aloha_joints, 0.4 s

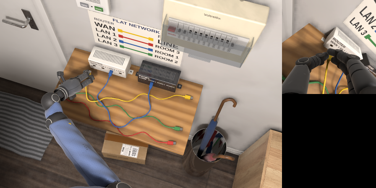R joints 7 56 -45 111 32 -63 108, 734 -499 66, 73 -39 -56, -6 -85 52, 0, tips 0 -11 176, 15 3 174, -15 17 179. Torso joints 922. Base. Camera 35 -766 1432, 40 0 -91, 0 -100 0
[0.129, 0.971, -0.778, 1.937, 0.560, -1.094, 1.890, 0.00, 0.000, -0.011, 0.176, 0.015, 0.003, 0.174, -0.015, 0.017, 0.179, 0.922, 0.000, 0.000, 0.000]

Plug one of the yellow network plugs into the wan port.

[0.153, 0.940, -0.791, 1.886, 0.587, -1.080, 1.868, 0.00, 0.000, -0.003, 0.173, 0.015, 0.003, 0.175, -0.015, 0.001, 0.173, 0.922, 0.000, 0.000, 0.000]
